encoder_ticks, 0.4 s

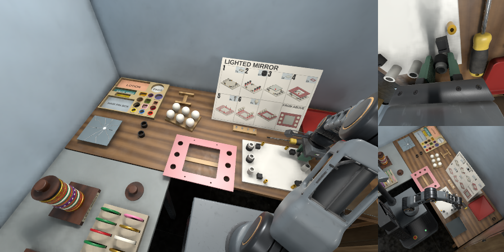R joints 31 35 106 0 39 -116, 446 -230 815, 0 0 -100, 100 -8 0, 29. Torso joints 442. Base. Head 11 52. Camera 13 181 1463, 60 12 -79, 19 -98 0
2399,2449,3251,2050,2494,727,29,442,0,0,2048,2176,2644

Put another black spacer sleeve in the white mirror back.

2399,2455,3251,2050,2488,727,39,442,0,0,2048,2176,2644
